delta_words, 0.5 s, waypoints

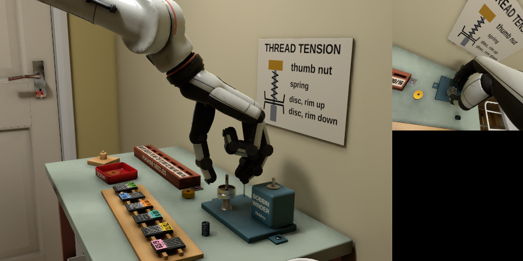R 57 233 690, 0 100 0, 97 0 23, 39, tips 21 36 176, 34 96 178, 9 96 178, -14 57 89, -31 56 82. Camera 315, 0 22 98, 100 0 0

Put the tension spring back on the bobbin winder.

R left 29 up 19 near 62 tipaway 0 open 1t500500500i500499500m500500500r500500504l501500502
